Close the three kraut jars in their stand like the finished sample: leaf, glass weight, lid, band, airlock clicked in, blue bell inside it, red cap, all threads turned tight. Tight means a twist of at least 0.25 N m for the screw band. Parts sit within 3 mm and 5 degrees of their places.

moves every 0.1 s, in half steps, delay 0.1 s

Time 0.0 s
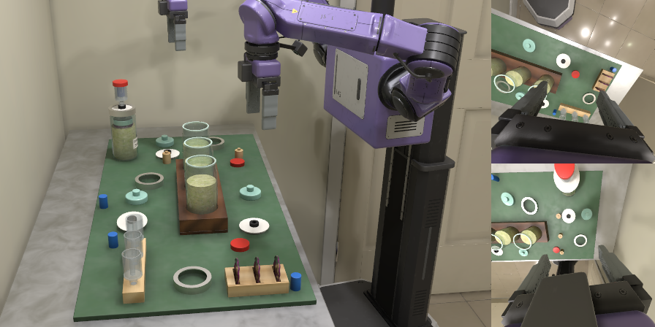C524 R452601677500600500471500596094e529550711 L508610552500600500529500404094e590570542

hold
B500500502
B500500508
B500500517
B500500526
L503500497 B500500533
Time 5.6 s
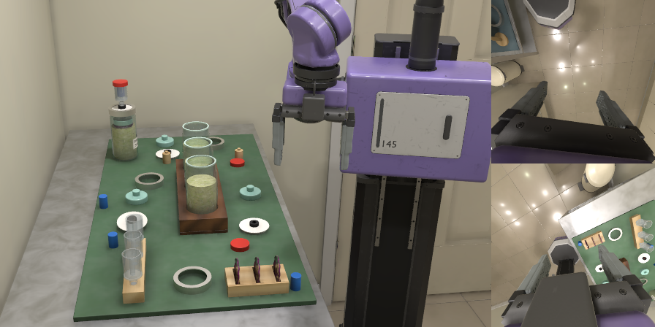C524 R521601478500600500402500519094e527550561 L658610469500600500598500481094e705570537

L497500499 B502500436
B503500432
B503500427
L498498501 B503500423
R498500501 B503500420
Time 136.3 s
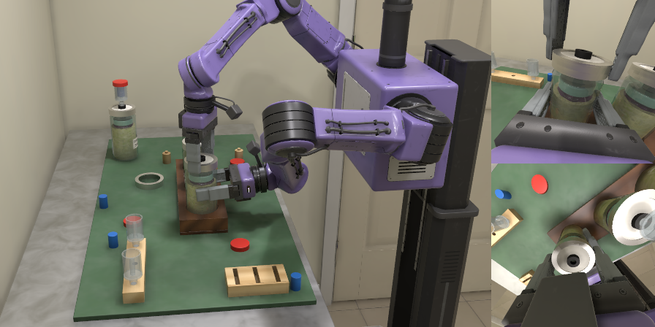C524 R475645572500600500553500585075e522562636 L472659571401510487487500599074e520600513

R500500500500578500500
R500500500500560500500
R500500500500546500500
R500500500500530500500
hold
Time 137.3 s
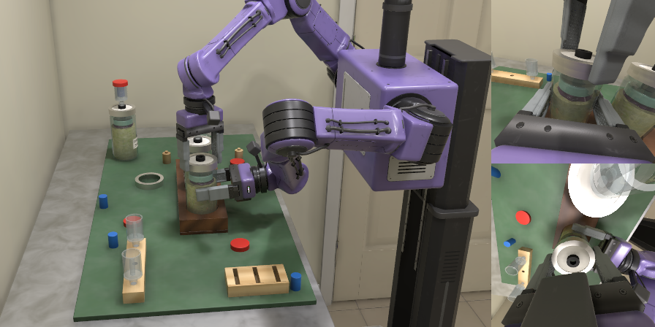C524 R475645572500600500586500551074e527560631 L472659572401510489489500599074e520599513

hold
hold
hold
R500500500500510500518
hold
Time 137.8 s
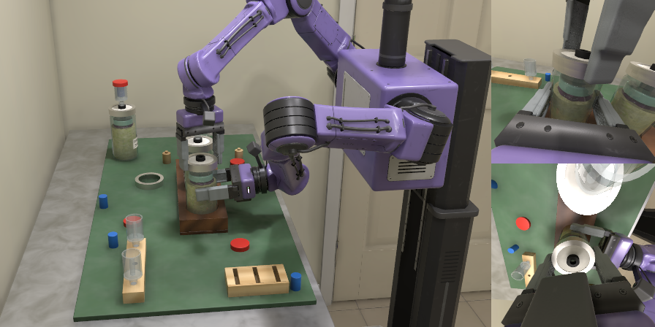C524 R475645572500600500590500545092e527560631 L472659571401510488488500599073e521599513

hold
hold
L500500500500500500520
hold
hold
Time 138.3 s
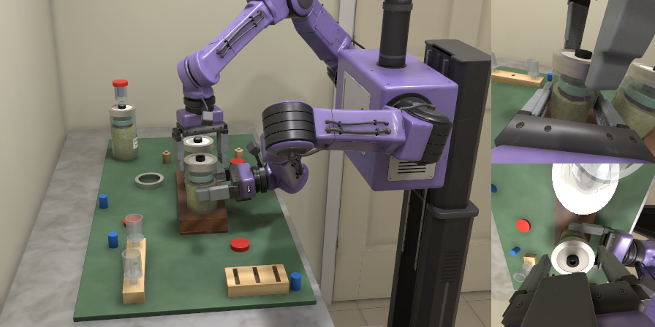C524 R475645572500600500591500542092e528560630 L472659571401510487487500599093e520600513

L500500500
R500496500
R500480500
R501460502 L503500501
R499432507500496500500 L519498502
R498410519500492500500 L539496504e501524488
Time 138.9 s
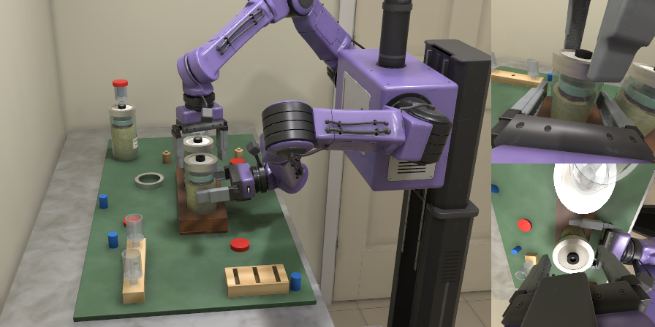C524 R475640572500600500590500543092e529558632 L472659571401510487487500599093e520600513

R493400543500488500500 L558492506e501536484
R490404569500486500500e511466563 L566490509e502544481
R485422595500484500500e510468579 L561482509505500497500
R480442613502482499460e509474586 L551470510513500494500
R478462625502480499460e509480591 L532444512530502484500
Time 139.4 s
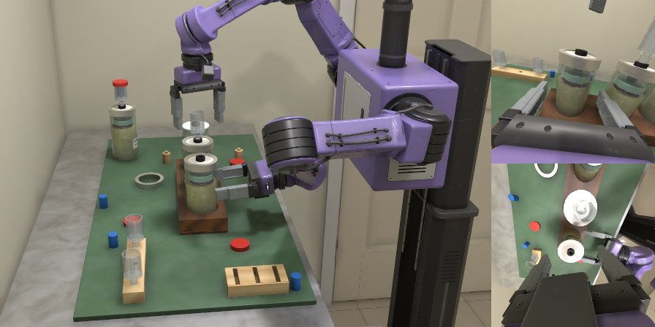C524 R473620585500600499586501552092e532551646 L485656573402512487487498599093e521608509

R477478627502480499470e507486591 L517418518546502472500
R476492630502478499500e506492594 L507398530563498460500e538428445
R477502632500478500500e505500592 L504392542574494450500e539444447
R477508632500478500500e506506590 L496400557581486443500e527460468
R478514629502480499500e505512588 L487410572583480437500e511470495
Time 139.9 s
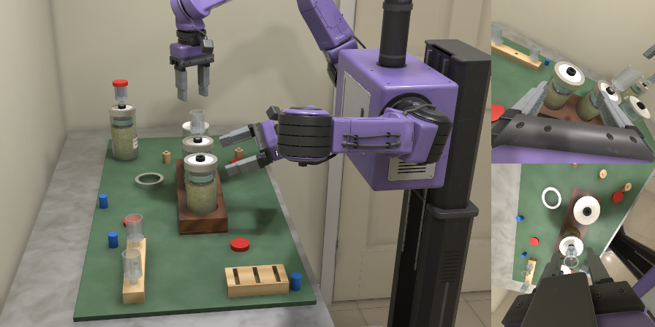C524 R468616614500600499576501565050e534549668 L488637579409542497479461590093e528595499

R476520630502480499500 L479428587580472434500e489478529
R476526630502480499500 L470444598576466430500e475484556
R475530628500480500500 L461466606569460426500e465494576
R479534626502482499500 L457480612562454425460e461498593
R477540623502482499500 L454500614554448422460e462504608
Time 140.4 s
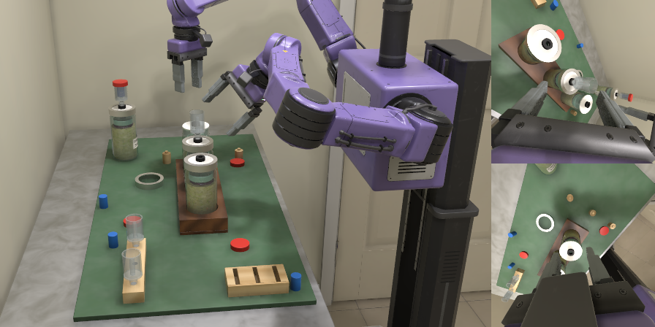C524 R462621644500600499564500577050e534555687 L482623600442580516432442545092e523591511

R479546617503484501500 L451514618545446422461e465510624
R484546593501488502500 L447530615535446424500e471520637
R489540567500492500500 L447542610526450428500
R494526534 L458550586518460443500
L471550555511472462500
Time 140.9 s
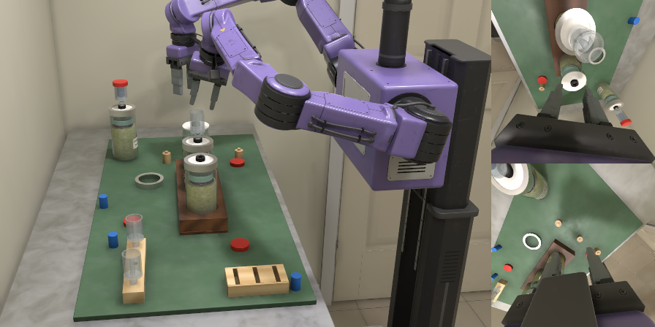C524 R458631666500600499556500583050e534562698 L471627626487595529401487497040e518595541

L485534525504486480500
L494518507
hold
hold
hold
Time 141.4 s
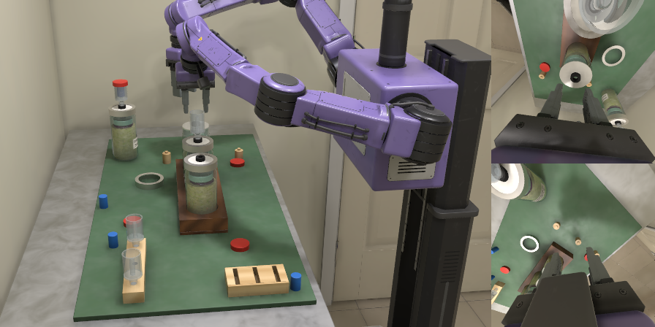C524 R458632667500600500556500583050e534562698 L468632631497595531401500488040e518597547

hold
L499502498
R502498499 L499502498
L497502499
hold
hold
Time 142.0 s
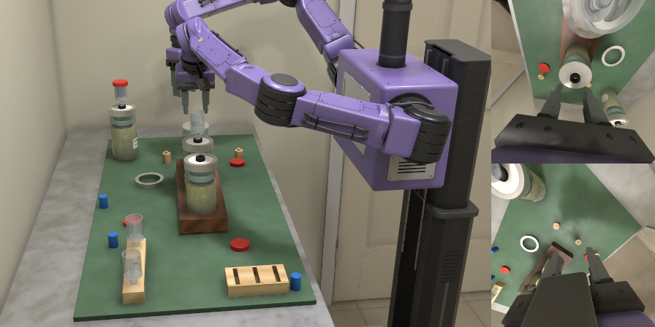C524 R458632667500600500556500583050e534562698 L468632631496595531401500488040e518597547

hold
L502506499
L502514499
L501528497
L499536498
